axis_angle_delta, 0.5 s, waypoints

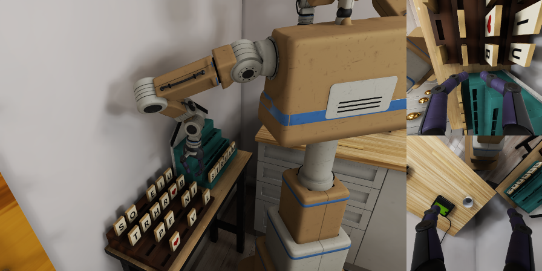R 397 -101 1304, 0 0 -100, 0 100 0, 126, tips 0 -74 146, 0 74 147. L 203 443 928, 8 10 -99, 61 78 13, 22, tips 0 19 146, 0 -19 147. Base. Camera -705 515 1646, 85 -12 -51, -18 -98 -6

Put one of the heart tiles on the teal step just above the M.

right position: 0.0 0.0 0.0; rotation: 0.93 -0.35 -0.07 0.1
left position: -4.4 9.3 0.4; rotation: 0.73 -0.68 -0.04 0.4; thumb: 0.0 0.0 0.0; index: 0.0 0.0 0.0
base: 0.0 0.0 0.0
